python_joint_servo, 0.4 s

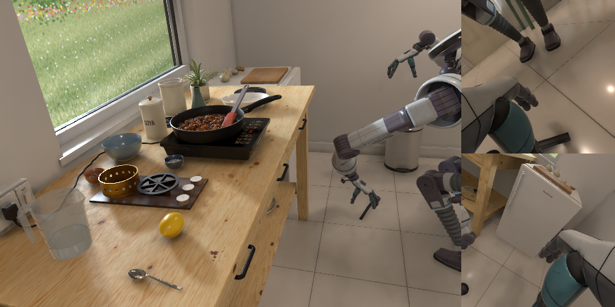R joints 86 63 -6 119 85 -95 4, 681 -367 814, 0 0 -100, 82 57 0, 119, tips 21 -14 152, 30 130 154, 6 130 155. L joints 101 25 -111 70 109 -62 -122, 585 95 101, 0 0 -100, 92 40 0, 115, tips 22 11 153, 30 -124 155, 6 -126 155. Torso joints 97. Base. Camera -575 1815 1461, 76 -49 -43, -58 -81 -10
right.servo_j([1.503, 1.094, -0.112, 2.083, 1.481, -1.659, 0.064])
right.gripper.move(0.119)
right.move_thumb(0.021, -0.014, 0.152)
right.move_index(0.030, 0.130, 0.154)
right.move_middle(0.006, 0.130, 0.155)
left.servo_j([1.768, 0.437, -1.936, 1.225, 1.898, -1.075, -2.122])
left.gripper.move(0.115)
left.move_thumb(0.022, 0.011, 0.153)
left.move_index(0.030, -0.124, 0.155)
left.move_middle(0.006, -0.126, 0.155)
torso.move(0.097)
base.move(0.000, 0.000, 0.000)

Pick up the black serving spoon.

left.servo_j([1.748, 0.536, -1.895, 1.336, 1.951, -0.817, -1.785])
left.gripper.move(0.084)
left.move_thumb(0.022, -0.006, 0.153)
left.move_index(0.030, -0.107, 0.155)
left.move_middle(0.006, -0.109, 0.155)
